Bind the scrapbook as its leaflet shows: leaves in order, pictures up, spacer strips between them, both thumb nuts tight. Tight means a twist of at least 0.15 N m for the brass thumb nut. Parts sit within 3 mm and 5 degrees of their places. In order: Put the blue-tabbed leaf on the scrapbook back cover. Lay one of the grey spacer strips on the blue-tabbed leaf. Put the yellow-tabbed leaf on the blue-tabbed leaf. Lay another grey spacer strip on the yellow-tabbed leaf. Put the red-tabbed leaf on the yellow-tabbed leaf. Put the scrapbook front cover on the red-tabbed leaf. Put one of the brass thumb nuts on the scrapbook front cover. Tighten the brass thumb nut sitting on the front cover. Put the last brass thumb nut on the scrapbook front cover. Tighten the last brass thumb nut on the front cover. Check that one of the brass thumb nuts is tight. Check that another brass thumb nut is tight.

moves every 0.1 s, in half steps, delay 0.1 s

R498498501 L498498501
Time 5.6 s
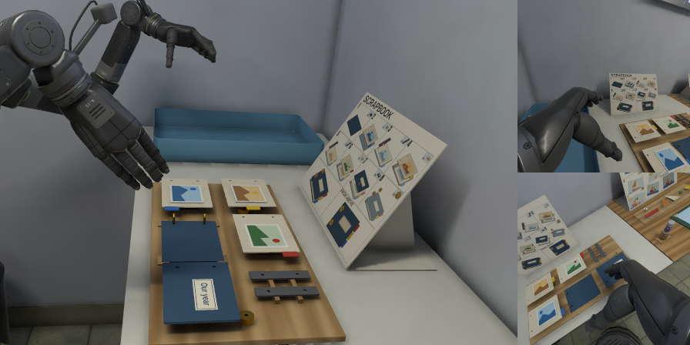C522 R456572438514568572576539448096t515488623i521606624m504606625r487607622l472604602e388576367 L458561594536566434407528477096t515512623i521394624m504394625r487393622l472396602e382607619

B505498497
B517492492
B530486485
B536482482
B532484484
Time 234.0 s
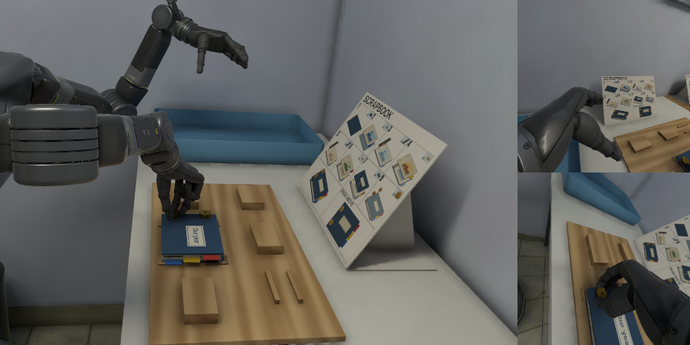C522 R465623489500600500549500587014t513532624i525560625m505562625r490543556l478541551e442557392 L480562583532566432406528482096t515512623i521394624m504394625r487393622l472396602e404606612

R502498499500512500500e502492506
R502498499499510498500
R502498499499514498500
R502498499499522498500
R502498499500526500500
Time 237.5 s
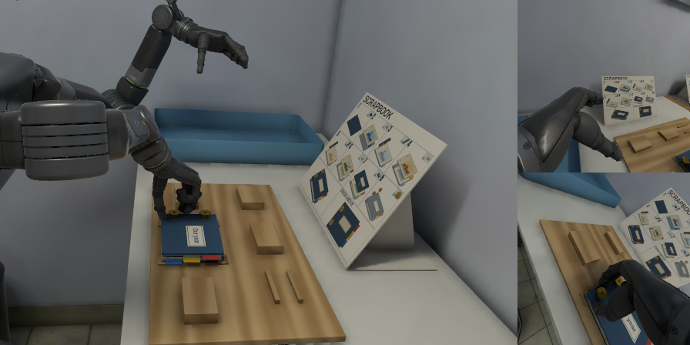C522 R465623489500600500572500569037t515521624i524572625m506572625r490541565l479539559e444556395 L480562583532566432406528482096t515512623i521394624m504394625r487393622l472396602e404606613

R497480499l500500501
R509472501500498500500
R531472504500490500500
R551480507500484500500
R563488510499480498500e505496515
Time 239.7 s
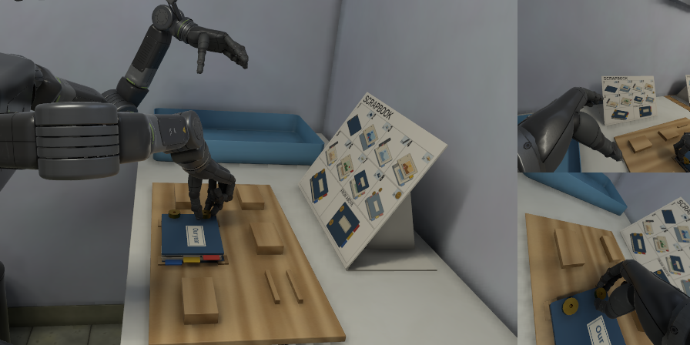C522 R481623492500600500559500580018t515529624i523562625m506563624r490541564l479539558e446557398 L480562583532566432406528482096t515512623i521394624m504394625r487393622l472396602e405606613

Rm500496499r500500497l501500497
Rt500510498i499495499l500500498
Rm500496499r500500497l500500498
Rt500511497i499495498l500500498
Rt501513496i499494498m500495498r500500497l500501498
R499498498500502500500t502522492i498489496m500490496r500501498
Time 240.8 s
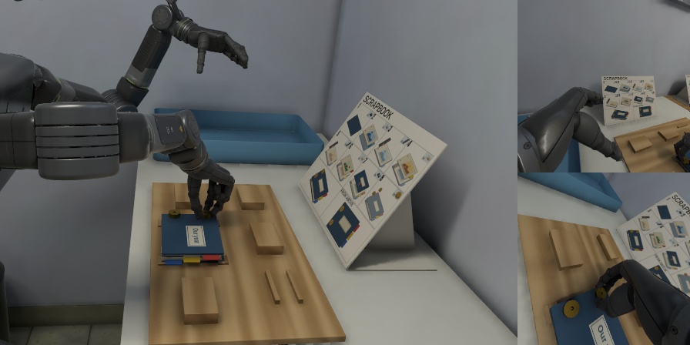C522 R481623492500600500567500574015t515530624i525559625m506561624r490542557l478541551e446557398 L480562583532566432406528482096t515512623i521394624m504394625r487393622l472396602e405606613

R499498498500518500500
R499498498500516500500e503494508
R499498498500516500500t505529488r500501499
R499498498499516498500t506526490i498488496m500488495
R501498497499514498500t507529488i498487495m500486494
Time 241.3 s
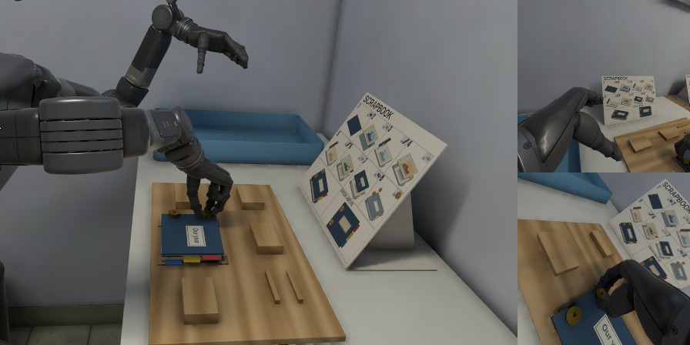C522 R481623492500600500577500564015t512531624i524559625m506562625r490543556l478541551e447556400 L480562583532565432406528482096t515512623i521394624m504394625r487393622l472396602e405606613

R501498497500510500500
R499498498500508500500
R499498498500506500500
R499498498500506500500
R499498498500506500500t509528488
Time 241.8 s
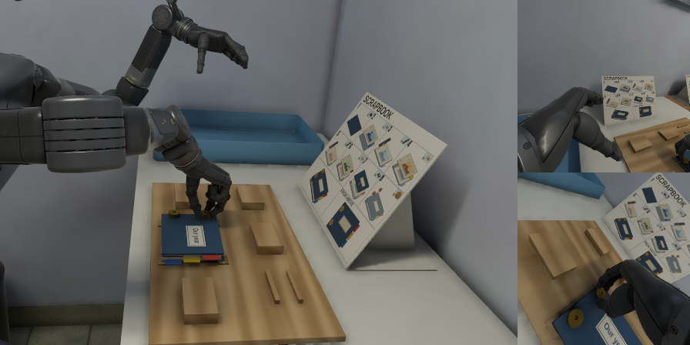C522 R481623492500600500581500558014t512531624i525559625m507562625r490543556l478541551e447556401 L480562583532565432406528482096t515512623i521394624m504394625r487393622l472396602e405606613

R499498498500510500500
R499498498500514500500
R500498500500512500500
R500498500500510500500t510528489i496487495m499485493
R499498498500508500500
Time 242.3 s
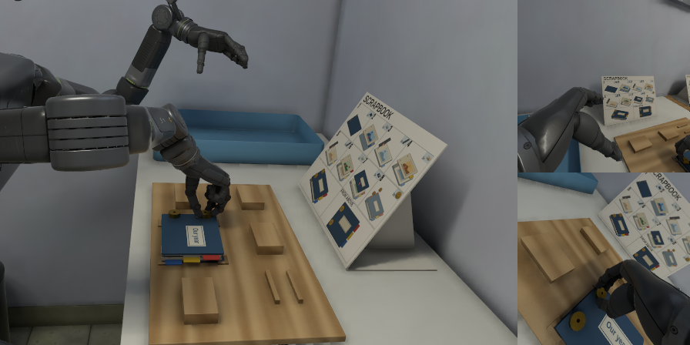C522 R481623492500600500586499551014t511531624i525558625m507562625r490543556l478541551e448556402 L480562583532565432406528482096t515512623i521394624m504394625r487393622l472396602e405606613

R499498498500498500500t512528489
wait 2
Rt513529488
hold
Rt510522492i497490496m499488495
Rt503508498i499497499m500496498
Rt499500500i500501500m500501500
Rt499499500i500501500m500501500
Rt500499500i500502500m500501500
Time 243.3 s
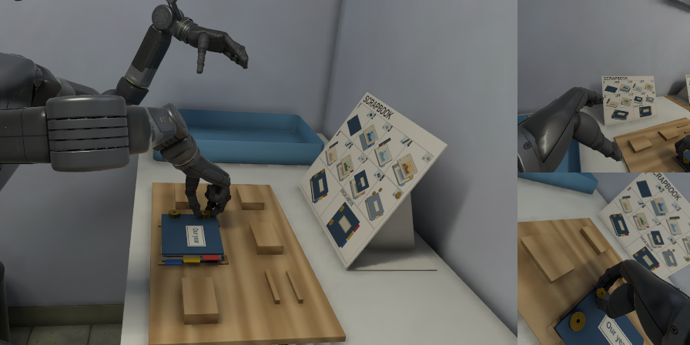C522 R481623492500600500586500552017t512529624i526560625m507563625r490543556l478541551e448556402 L480562583532565432406528482096t515512623i521394624m504394625r487393622l472396602e405606613

Rt501498500i500502500m500502500
Rt501495500i500507500m500506500r500499501l500499501
Rt503491500i500513500m500510500r500499502l501498503
Rt502494500i498511500m500507500r500498506l501498505
Rt502497500i498506500r500499504
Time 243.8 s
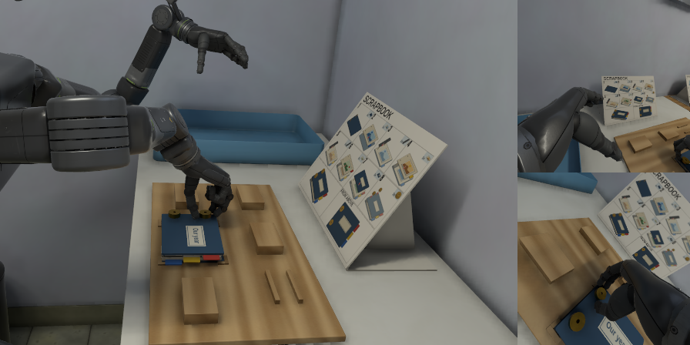C522 R481623492500600500586500551036t514521624i525572625m507572625r490542559l479540554e448556402 L480562583532565432406528482096t515512623i521394624m504394625r487393622l472396602e405606613

R497498499i499501500r500497504
Rr500498503l500500502
Ri500499500r500499503
Rl500500502
Rr500500502l500500502
Rr500501502
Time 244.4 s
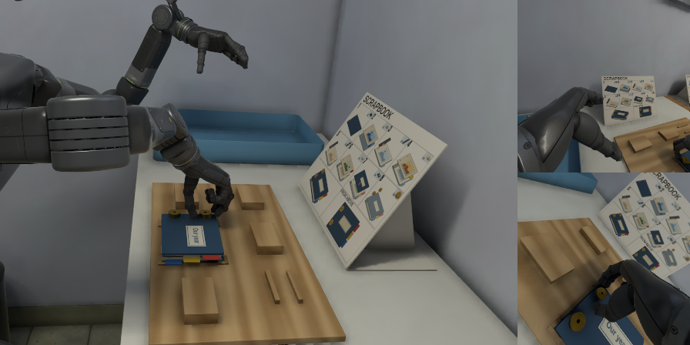C522 R481623492500600500586500552037t514521624i524572625m507573625r490539565l478539558e448556402 L480562583532565432406528482096t515512623i521394624m504394625r487393622l472396602e405606613

R497492499t500499500i500502500m500501500
R497480499l501500501
R490472497500494500500
R478472493500486500500
R465480491500476500500
R454490491500468500500
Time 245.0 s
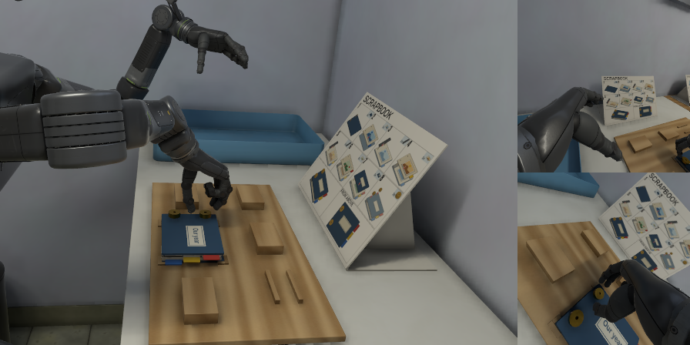C522 R478618491500600500582500557039t514520624i524574625m507574625r490540566l479539560e446554399 L480562583532565432406528482096t515512623i521394624m504394625r487393622l472396602e404606613

R449496488500464500500e479498469
R449498488500462500500
R456504490500468500500
R468518494501478502500
R483524495501490502500
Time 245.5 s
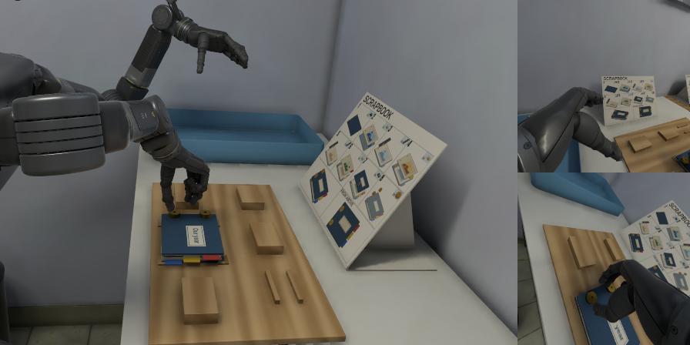C522 R467618489501600500562500579039t514520624i524574625m507574625r490540566l479539560e442555392 L480562583532565432406528482096t515512623i521394624m504394625r487393622l472396602e404606613

R493524498500496500500
R497516499
hold
hold
Rt501502500i500497500m500498500
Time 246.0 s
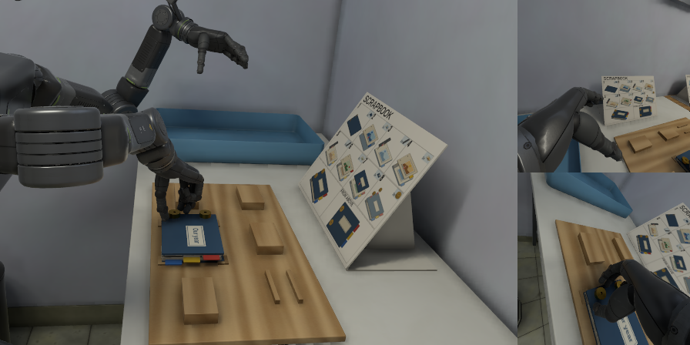C522 R465623489500600500559500581039t514520624i524574625m507574625r490540566l479539560e442558392 L480562583532565432406528482096t515512623i521394624m504394625r487393622l472396602e404606613

Rt501508500i500492500m500492500
Rt500511500i500488500m500488500
Rt500511500i500489500m500490500
Rt500503499i499498499m499499499
Rt501506498i499499499m499499499r500500497l500500498
Rt501511497i499497499m499496498
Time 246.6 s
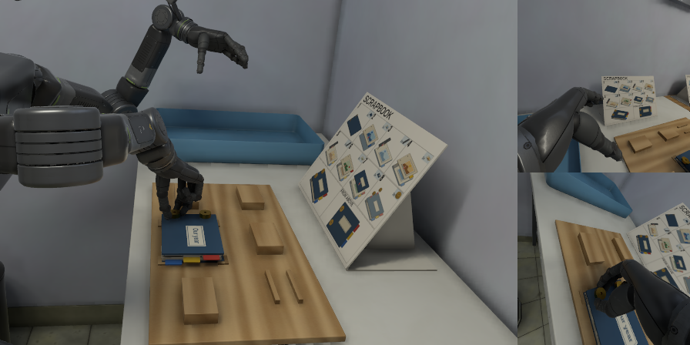C522 R465623489500600500559500581020t515529624i524563625m506564625r490540566l479539560e442558392 L480562583532566432406528482096t515512623i521394624m504394625r487393622l472396602e404606613

Rt501507498i500498499m500498499r500500497l501500497
Rt500506499i500498500r500500497
Rt500507498m500498499r500500497l501500498
Rr500500497l500500498
Ri499497499m500497499r500500497l500500498
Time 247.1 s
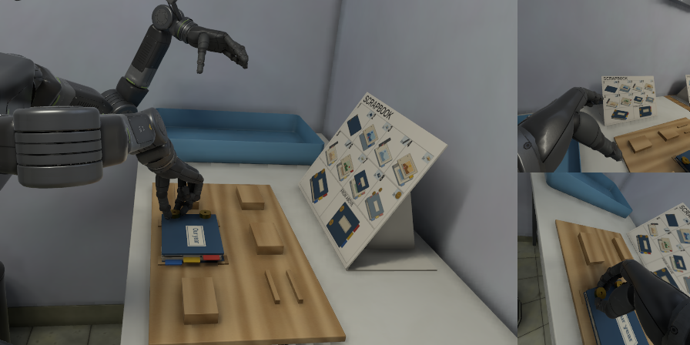C522 R465623489500600500559500581018t515530624i524563625m506563624r490540561l479539555e442558392 L480562583532566432406528482096t515512623i521394624m504394625r487393622l472396602e404606613

Rt501509498i499496499m500496499l500500498
Rt501510498r500501497l500501498
Rt501515496i499494498m500494498l500501498
R499498498500504500500t502519494i499492497m500492497
R499498498500508500500t502522492i499490496m500491496r499501499l500501499
R500498500500512500500t502525491i499489496m499490496
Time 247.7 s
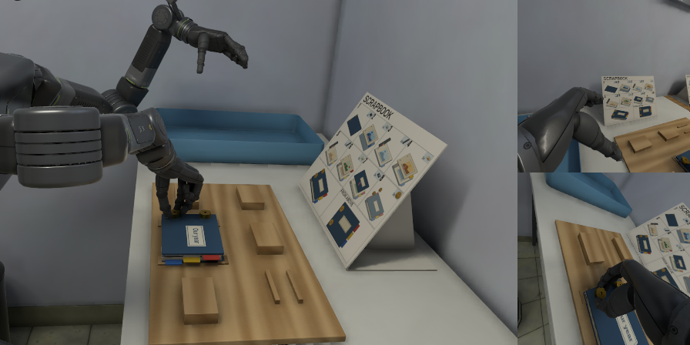C522 R465623489500600500561500580017t515531624i523562625m506562624r491541557l479540552e442558392 L480562583532566432406528482096t515512623i521394624m504394625r487393622l472396602e404606613

R500498500500516500500t503527489i498488496m499488495r499501499l500501499
R500498500502518499500r500502499
R499498498500518500500m500490496
R499498498500518500500t504527489
R500498500500518500500
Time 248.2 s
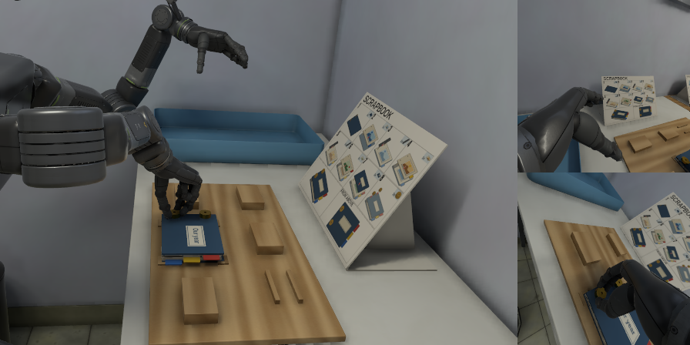C522 R465623489500600500571500570015t513532624i524561625m506562624r490543556l478542551e444558394 L480562583532566432406528482096t515512623i521394624m504394625r487393622l472396602e404606613

R500498500500518500500
R501498497500518500500e506494511
R501498497500518500500t508526490m500488495
R501498497499516498500
R501498497499512498500
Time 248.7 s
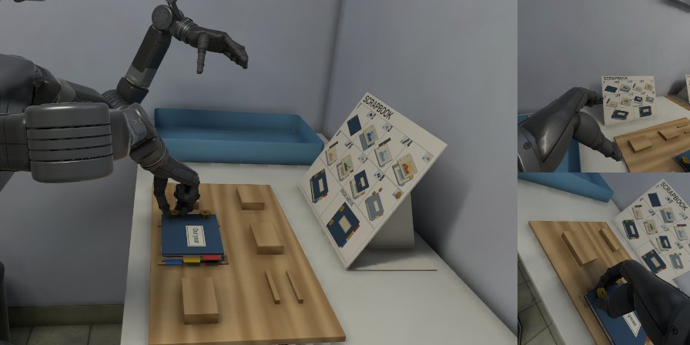C522 R465623489500600501581500559015t511532623i524560624m506562625r490543556l478541551e445557397 L480562583532566432406528482096t515512623i521394624m504394625r487393622l472396602e405607613

R501498497500508500500t510527489
R501498497500506500500
R501498497500506500500
R499498498500500500500
Rt512527489
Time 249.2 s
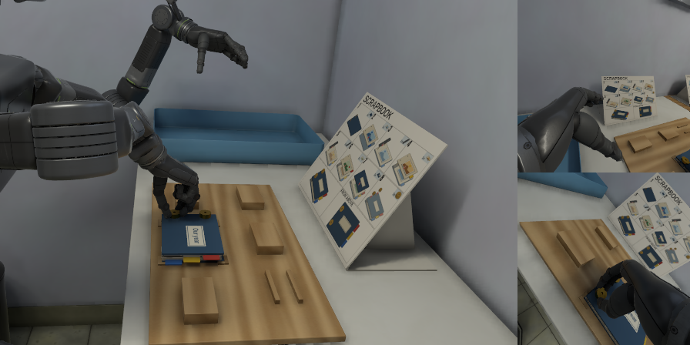C522 R465623489500600501584499555015t511532623i524560624m507562625r490543556l478541551e446557397 L480562583532565432406528482096t515512623i521394624m504394625r487393622l472396602e405607613

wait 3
Rt510521493i498491497m499490496
Rt503507498i499497499m500497499
Rt500499500i500501500m500501500
Rt500499500m500501500
Rt501499500i500502500m500502500
Rt501499500i500502500m500502500
